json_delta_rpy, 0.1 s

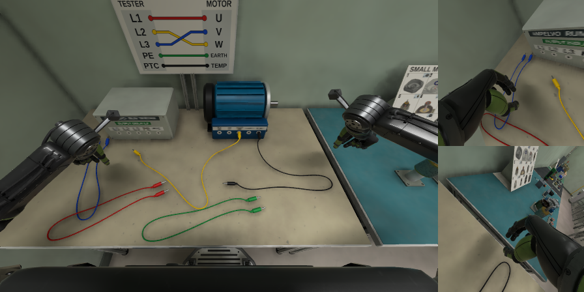R 456 -438 142, 7 2 -100, 30 -95 0, 21, tips 15 29 124, 24 65 125, 7 65 125, -10 40 66, -22 39 60. L 397 401 129, 5 0 -100, -43 -90 -2, 21, tips 15 -29 125, 23 -65 125, 6 -64 125, -10 -41 66, -22 -39 60. Base. Head 0 52. Camera 98 0 584, 62 0 -79, 0 -100 0

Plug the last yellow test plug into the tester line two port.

{"right": {"position": {"x": -0.2, "y": -0.3, "z": -0.1}}, "left": {"position": {"x": 5.8, "y": -5.8, "z": -6.4}, "rotation": {"roll": -0.1, "pitch": 0.3, "yaw": 3.7}, "grip": 0.21}}
